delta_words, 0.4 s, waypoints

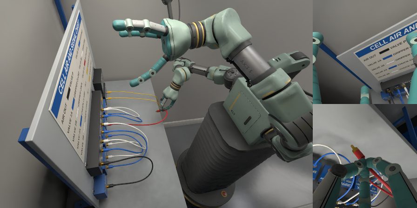R 95 739 638, -38 87 -31, 43 -13 -89, 0, tips 0 -3 146, 6 5 147, -7 3 147. L -54 196 348, -96 17 -21, -21 0 98, 142, tips 0 82 147, 71 -41 147, -71 -41 147. Base. Camera 1732, 6 74 67, 100 -8 0

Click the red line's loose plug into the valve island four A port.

R left 38 up 45 near 2 tipaway 10 ccw 9 tipleft 15 open 62t500536468i458474449m543475448 L right 0 tipaway 0
